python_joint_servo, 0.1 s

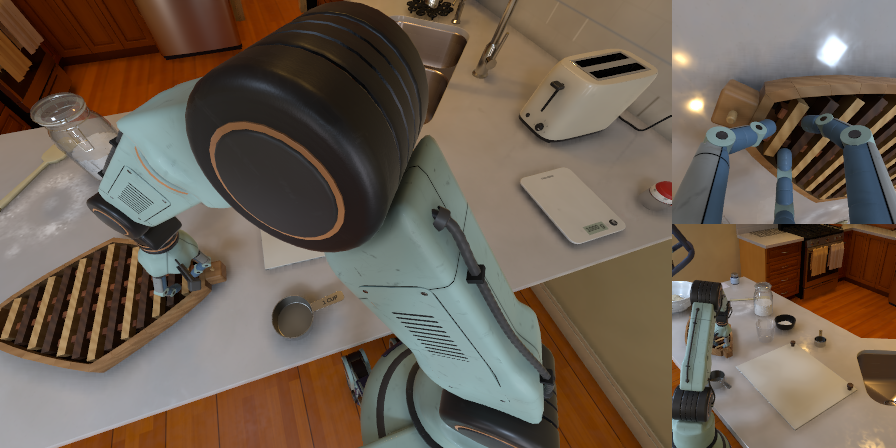R joints -50 29 97 1 39 -40, 328 443 50, 2 20 -98, 3 98 20, 36, tips 0 -19 146, 25 16 147, -25 15 147. Torso joints 277. Base. Camera 37 191 596, 49 -15 -86, -30 -96 0
arm.servo_j([-0.866, 0.503, 1.698, 0.020, 0.688, -0.703])
arm.gripper.move(0.036)
arm.move_thumb(0.000, -0.019, 0.146)
arm.move_index(0.025, 0.016, 0.147)
arm.move_middle(-0.025, 0.015, 0.147)
torso.move(0.277)
base.move(0.000, 0.000, 0.000)

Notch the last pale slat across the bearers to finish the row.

arm.servo_j([-0.864, 0.503, 1.703, 0.021, 0.686, -0.706])
arm.gripper.move(0.042)
arm.move_thumb(0.000, -0.030, 0.150)
arm.move_index(0.024, 0.016, 0.148)
arm.move_middle(-0.025, 0.016, 0.148)
